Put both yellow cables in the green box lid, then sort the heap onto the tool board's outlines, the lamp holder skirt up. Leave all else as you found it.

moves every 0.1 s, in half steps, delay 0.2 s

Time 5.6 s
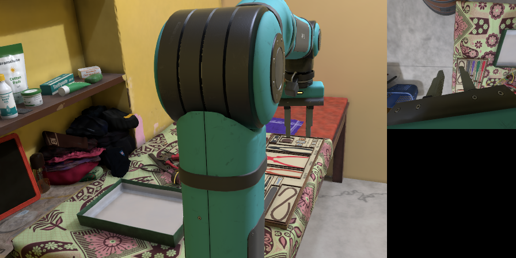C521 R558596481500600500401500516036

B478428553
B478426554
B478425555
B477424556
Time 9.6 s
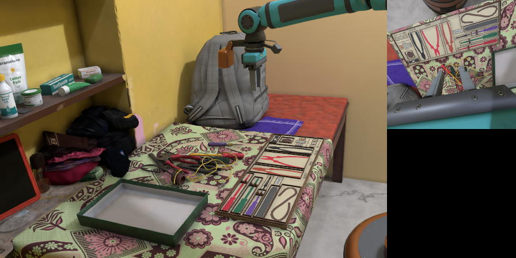C521 R547596590500600500454500411036

B499495504
hold
hold
hold
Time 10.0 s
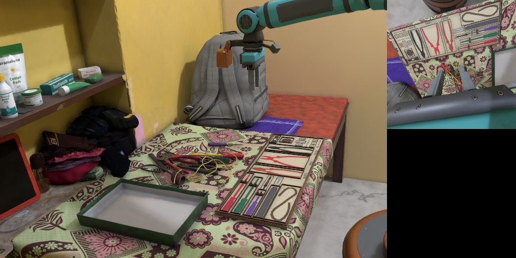C521 R546596591500600500456500410036

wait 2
E501512
E502538
E504570
E506593
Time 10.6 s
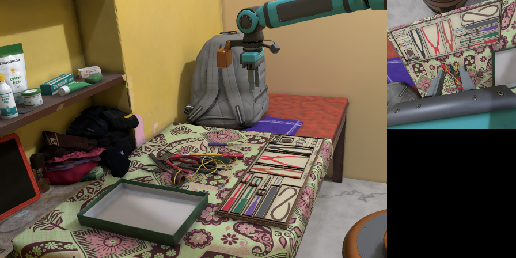C521 R546596591500600500455500410036

E506596
E505577
hold
hold
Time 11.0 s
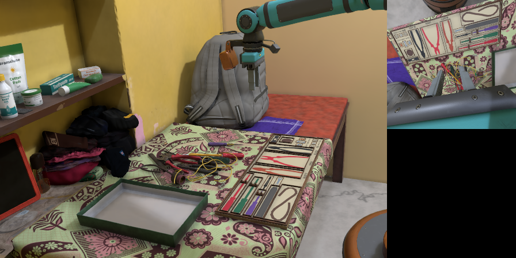C521 R546596591500600500455500410036

hold
hold
hold
hold
hold
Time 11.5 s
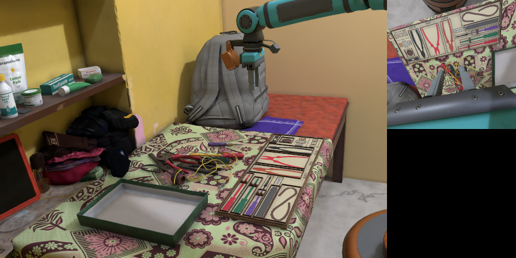C521 R546596591500600500455500410036

R487514497500492500500
R470532497500482500496
R441562498500466500500
R420584499500454500494
R402602498500444500500
R392612497501440502500
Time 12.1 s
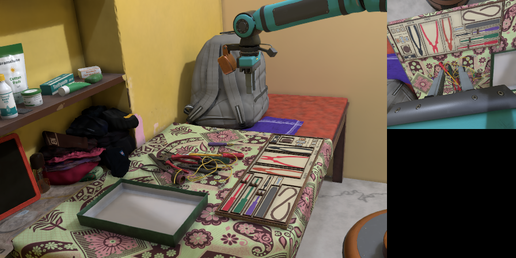C521 R540603591501600500466500406030

R388618497500436502500
R387620498500436502495
R386620497500436502500
R384620497500436502497
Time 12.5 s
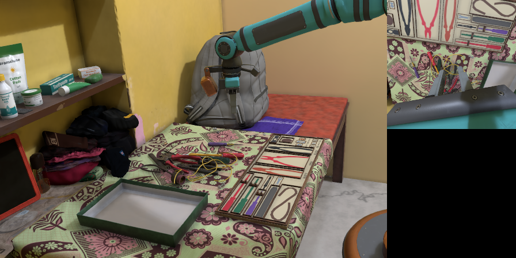C521 R524619591501600500495500400030

R383620496500434502500
R386620496500434502500
R393614498499438502500
R402602498499446502500
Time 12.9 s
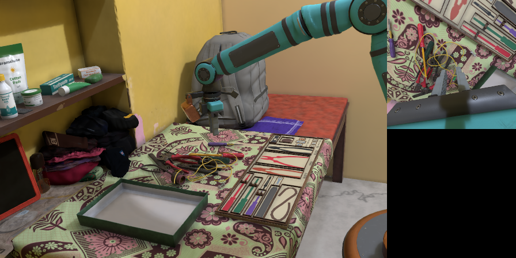C521 R505639591500600500532500405022

R423580498499458502500
R446558498502468501497
R470532497
hold
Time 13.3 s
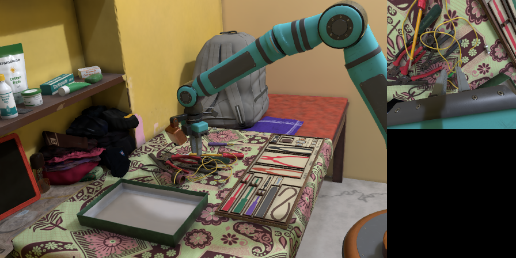C521 R487659591501600499562499422022

R496502499499498502500
hold
hold
R503496500500500500500
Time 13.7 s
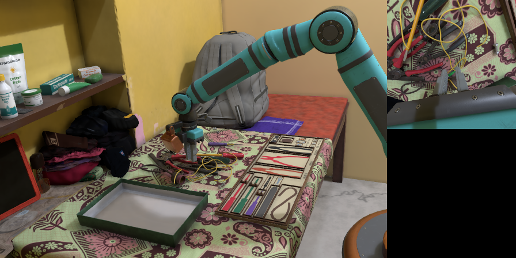C521 R484662590500600500567500425019

hold
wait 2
R501518499500498500496
R499538499
R499562499500498500497
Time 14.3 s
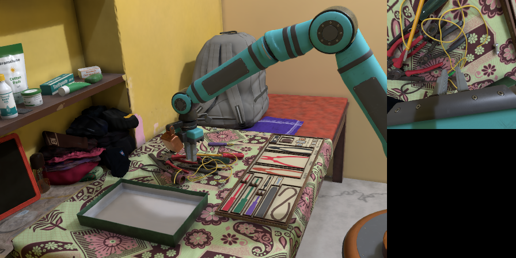C521 R484662590500600500567500426019

R497570500501498501500
R500566500
R501554499
R501532499
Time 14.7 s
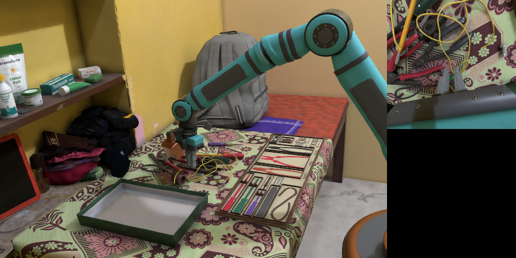C521 R484670590500600500568500426012

R501514499
hold
hold
R503498500500500500497
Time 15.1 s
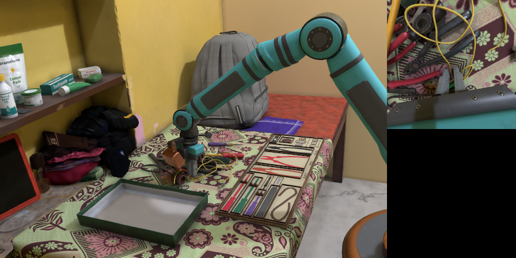C521 R484677590500600500568500427012

R503498500500500500497
R501498499500500500497
R501496499
R501496499500500500497
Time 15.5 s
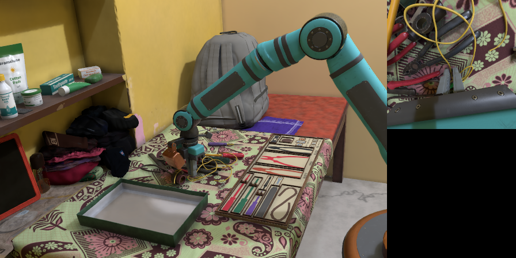C521 R484678591500600500568500427009

hold
R501486499
R501466499
R504438498
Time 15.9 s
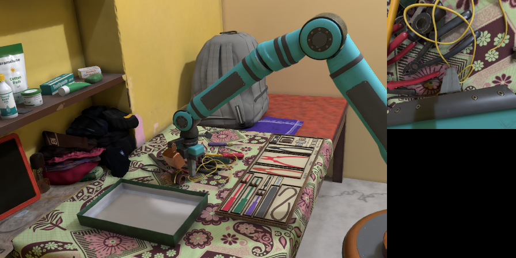C521 R484678590500600500568500427000

R507410495
R514390494
R524376486
R530372482
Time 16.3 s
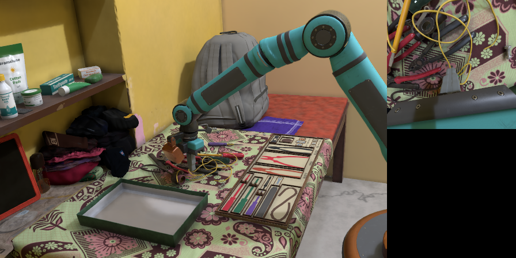C521 R484670590500600500568500427000

R537368477
R539366476
R540366477
R540370477
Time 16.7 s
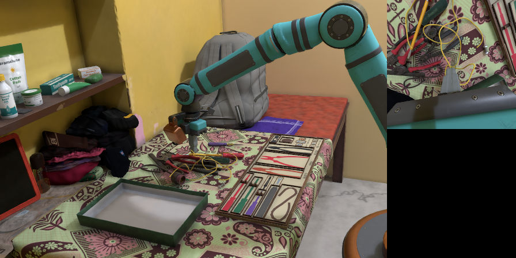C521 R488650588500600500568500427000

R539376479
R533392479
R526412483
R518442489
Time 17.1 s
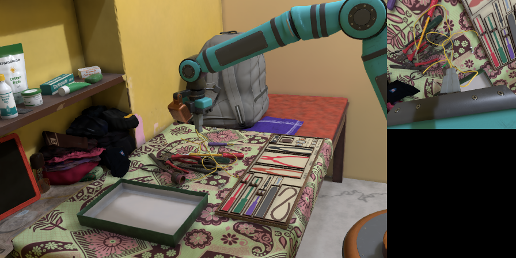C521 R495627584500600500568500427000

R511468494
hold
hold
hold
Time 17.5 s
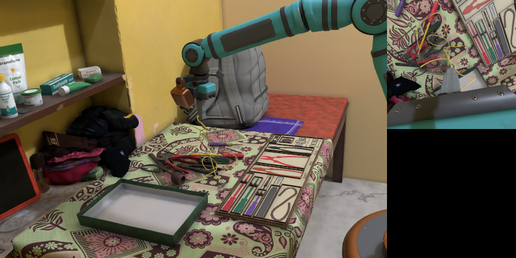C521 R498618582500600500568500427000

hold
hold
hold
hold
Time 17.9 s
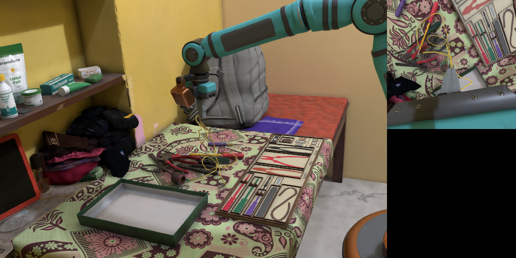C521 R498617582500600500568500427000

hold
hold
hold
R499492499500510500500
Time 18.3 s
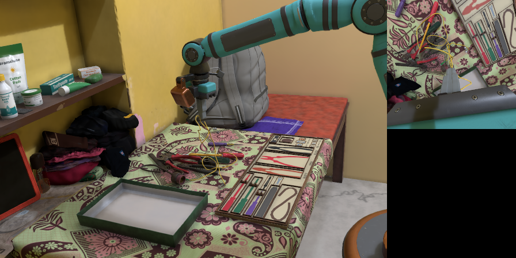C521 R498617582500600500568500427000

R496486496500524500500
R493478493500544500500
R489472491500560500500
R485468486500574500500
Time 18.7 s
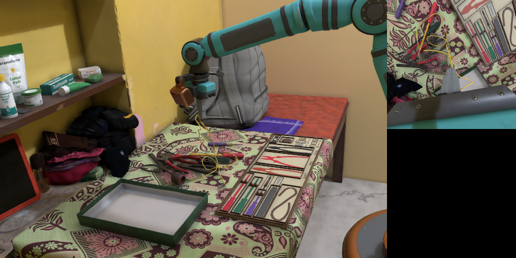C521 R497617582500600500562500422000

R480466483500580500500
R474464479500584500500
R469462473500584500500
R455462458500582500500
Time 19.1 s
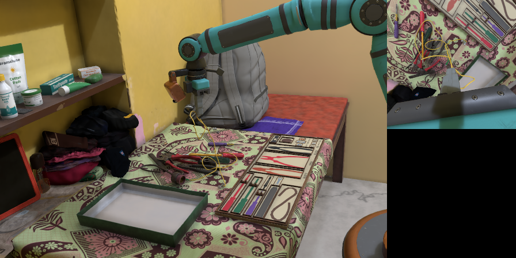C521 R495613580500600500532500405000

R438466445502574500500
R421476427500552500500
R409488414500528502500
R405494407
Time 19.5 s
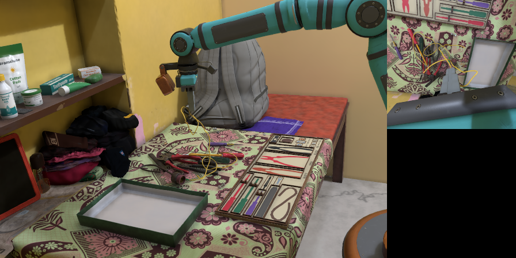C521 R488607575500600500486500401000

R402496404
R401496405
R401496405500500500500
R401498405
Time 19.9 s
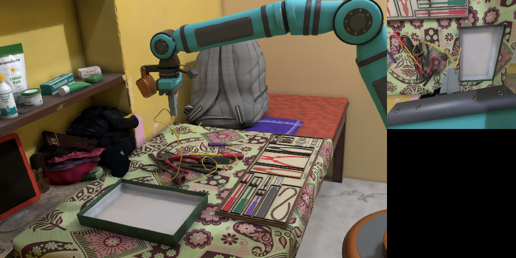C521 R470606559500600500473500404000

R404502406
R410520413
R421544424
R446574448
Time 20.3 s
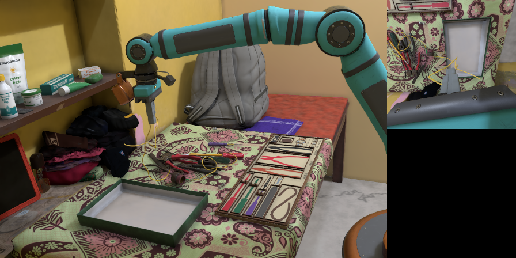C521 R456606545500600500473500404000

R472598473
R493608491
R502614499
R503616503
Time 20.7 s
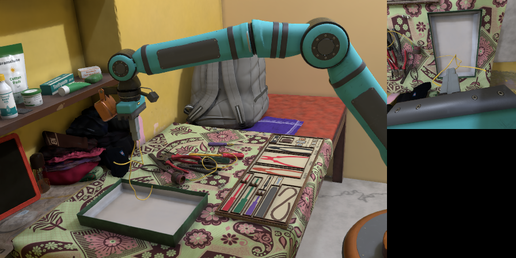C521 R445616536500600500473500404000

R505616505
R506616507
R506616507
R506616507
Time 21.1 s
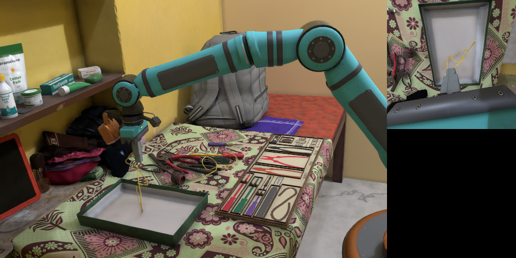C521 R445636536500600500473500404000

R506616507
R506614507
R506612507
R505596505
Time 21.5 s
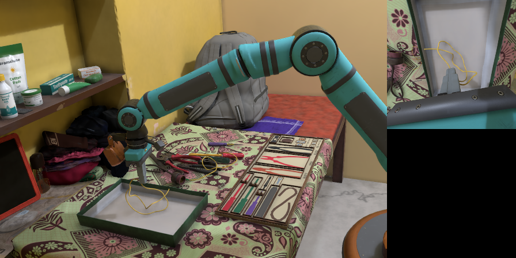C521 R446658537500600500473500404000

R503574503
R502544501
hold
hold
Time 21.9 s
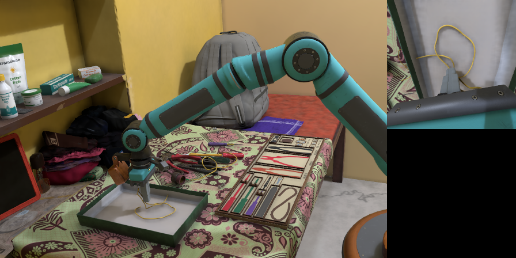C521 R446672538500600500473500404000

R502498499
hold
hold
hold
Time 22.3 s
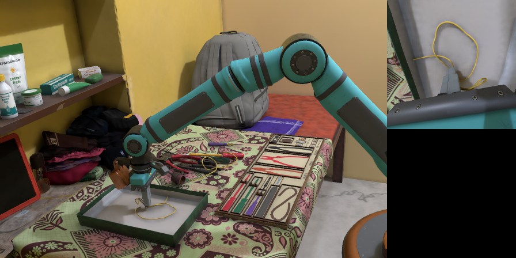C521 R446675538500600500473500404000

R502496499500500500514
hold
hold
hold
hold
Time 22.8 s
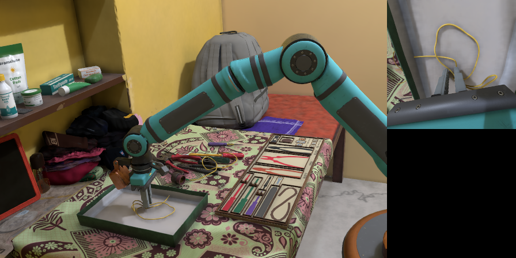C521 R446675538500600500473500404014

R502484499
R502462499
R507428504500498500500
R518394514500492500500
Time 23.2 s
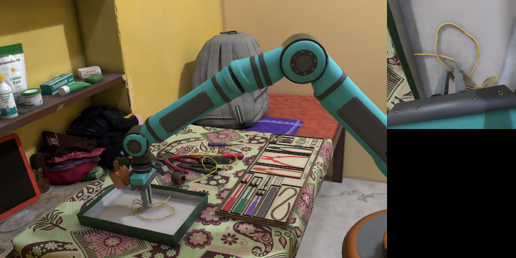C521 R446674538500600500473500404014

R545390535500480500500
R576404563500464500503
R605438589500452500500
R620466603500442500500
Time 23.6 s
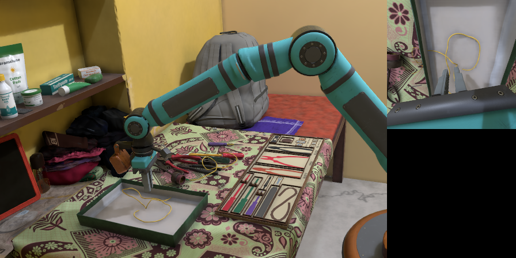C521 R450659542500600500480500402014

R626486610500440500500
R628494612500438500500
R630496611500438500500
R630496612500436500500
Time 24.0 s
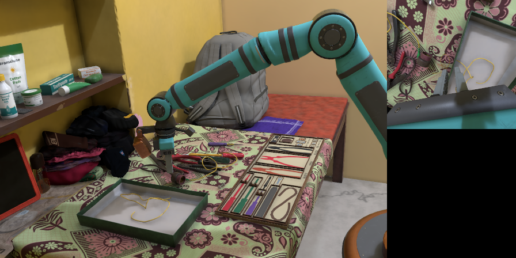C521 R469654558500600500511500401017

R631496611502436499500
R630496611503436499503
R631498613501438498500
R629496613500438500500
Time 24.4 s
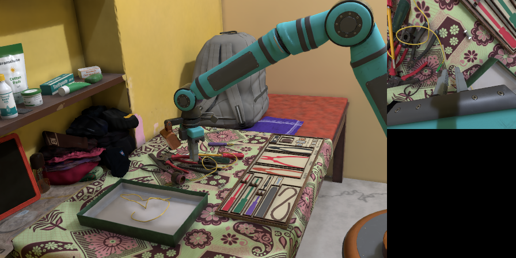C521 R493654579500600500550500413020

R622504608500442500500
R612514597501446498500
R586530572501460499500
R552540545502474499500
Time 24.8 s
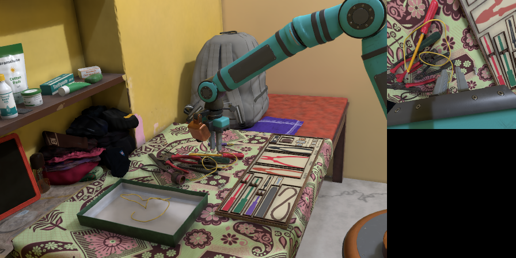C521 R513655597499600499576500435020

R525538519
hold
hold
R502500499
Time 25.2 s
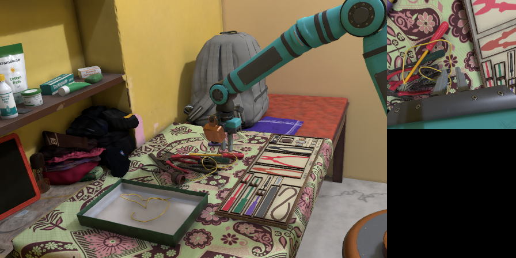C521 R519660603500600500583500444020

hold
hold
R500518500500500500496
R498540501
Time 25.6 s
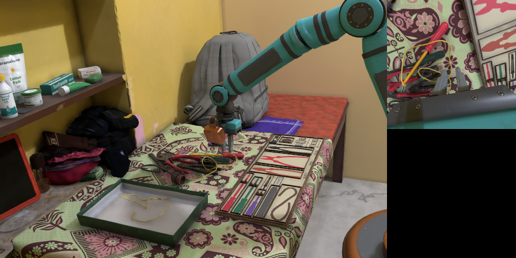C521 R519661603500600500583500444020

R498566504500500500495
R498576504500500500496
R499570503
R500558500
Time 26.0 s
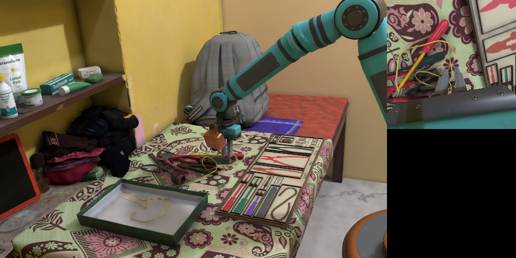C521 R519668603500600500583499444012

R500536500
hold
hold
hold
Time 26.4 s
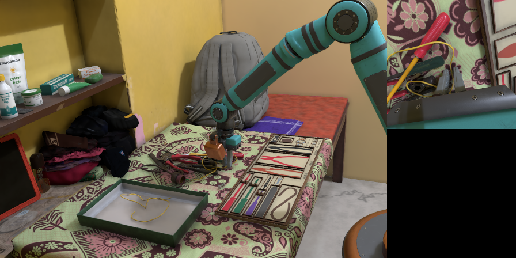C521 R518678604500600500583500444012

R502496499501500502497
R502496499500500500497
R502496499500500500497
hold
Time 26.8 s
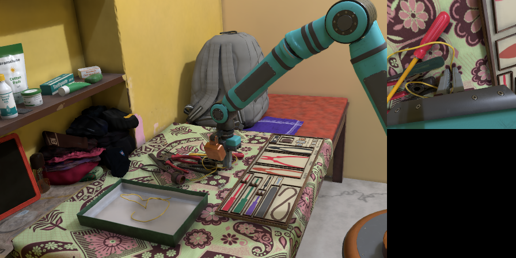C521 R518678604500600500583500444008

R502494499500500500497
R502474499
R502448499
R497414495501504502500
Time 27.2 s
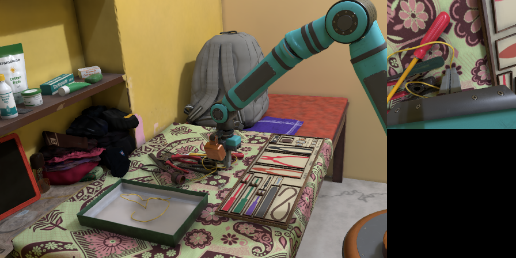C521 R518677604500600500583500444001

R490388492501510502500
R479368488500520500500
R468360483500528500500
R462356479500534500500
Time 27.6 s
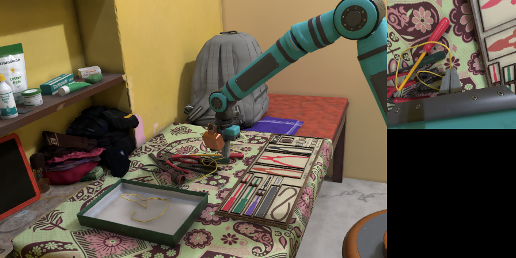C521 R517665603500600500581500441001

R458356477500538500500
R460354477500540500500
R460354478500540500500
R459354477500538500500
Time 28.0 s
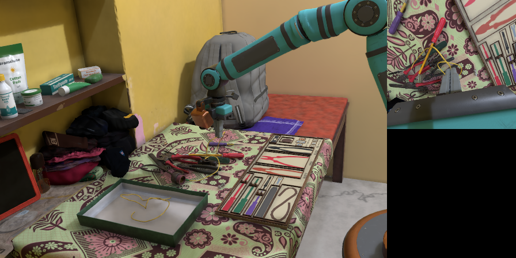C521 R510638599500600500566500425001

R457354477500538500500
R459354479500538500500
R460354477500538500500
R459354475500538500500
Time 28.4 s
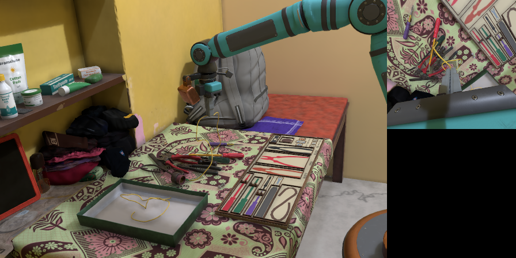C521 R504618596500600500550500414001

R458354476500538500500
R458356476500540500500
R459356477500540500500
R459356478500538500500
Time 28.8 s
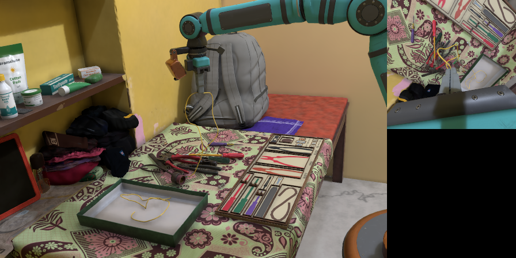C521 R497594593500600500530500405001

R458356476500538500500
R454360472500536502500
R450368464500534502500
R439400446500526504500
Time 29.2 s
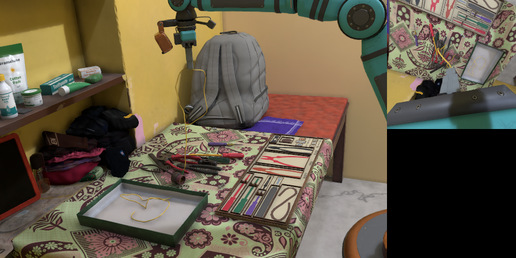C521 R490571589500600500508500400000

R429434429500518504500
R421468414500510506500
R419486406500504506500
R419494405501500508500
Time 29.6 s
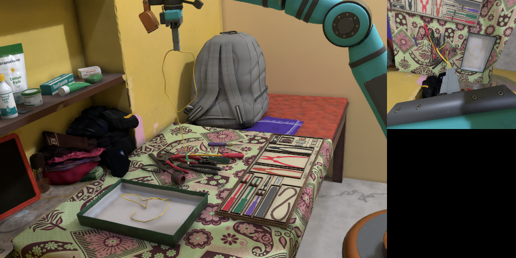C521 R479555580499600500494500400000

R421498404501500508500
R419498406501500508500
R419498404501500508500
R419498404501500508500
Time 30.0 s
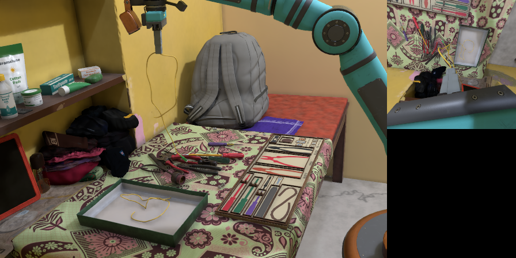C521 R466554565495600501493500400000

R421498404501500508500
R423496405503500508500
R425496409501500508500
R436498421501500508500
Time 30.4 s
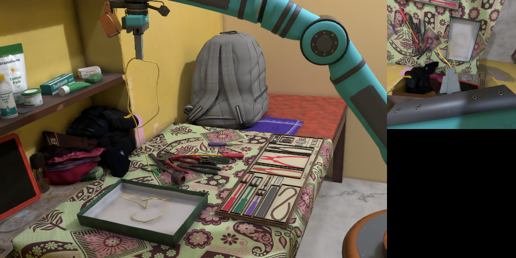C521 R450554548490600502492501400000

R449498438
R471496460500500504500
hold
hold
